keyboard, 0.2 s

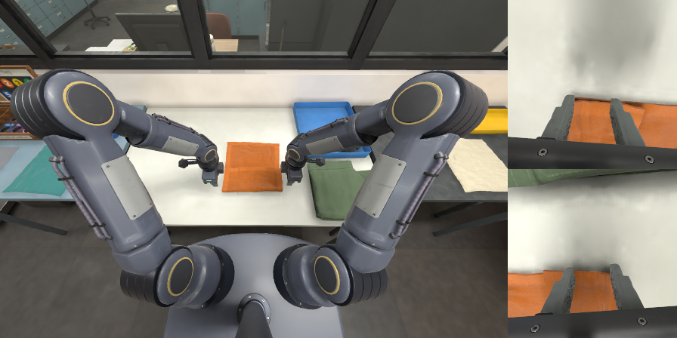R 147 664 371, 0 100 7, 2 7 -100, 40. L -159 662 366, 0 100 7, -2 -7 100, 41. Base. Head 0 58. Camera 1514, 0 85 53, 100 0 0

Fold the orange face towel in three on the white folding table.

R> a1 r8 w23 k1 L> r8 w24 k1
